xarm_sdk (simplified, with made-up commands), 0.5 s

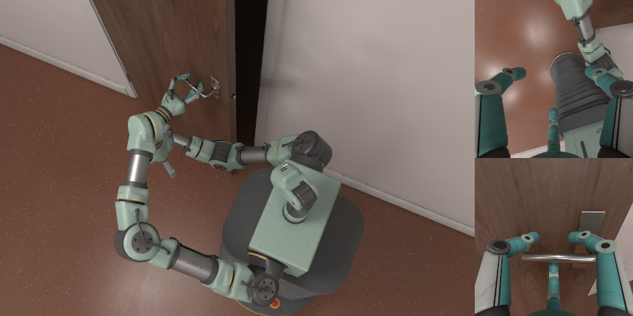R 532 -361 1030, -26 -96 -6, -83 25 -50, 54, tips 0 -35 147, 30 18 146, -31 17 146. L 453 -7 1211, 0 0 -100, 0 -100 0, 102, tips 0 63 147, 49 -29 147, -49 -29 147. Camera 66 294 2475, 13 -30 -95, -92 -40 0
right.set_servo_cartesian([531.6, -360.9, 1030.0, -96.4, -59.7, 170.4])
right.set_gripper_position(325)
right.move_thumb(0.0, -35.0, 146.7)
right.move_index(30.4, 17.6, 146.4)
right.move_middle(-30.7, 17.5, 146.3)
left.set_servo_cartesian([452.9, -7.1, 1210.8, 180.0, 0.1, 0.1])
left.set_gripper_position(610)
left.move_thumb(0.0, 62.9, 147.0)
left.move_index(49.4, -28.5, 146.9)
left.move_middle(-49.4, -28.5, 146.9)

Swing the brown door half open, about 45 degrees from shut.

right.set_servo_cartesian([528.4, -297.5, 1042.2, -69.4, -43.4, 172.1])
right.move_thumb(0.0, -35.3, 145.9)
right.move_index(30.3, 17.6, 146.3)
right.move_middle(-30.9, 17.5, 146.2)
left.set_servo_cartesian([452.8, -6.8, 1210.8, 180.0, 0.1, 0.1])
left.set_gripper_position(381)
left.move_thumb(0.0, 46.2, 147.0)
left.move_index(30.3, -18.2, 146.9)
left.move_middle(-30.3, -18.2, 146.9)
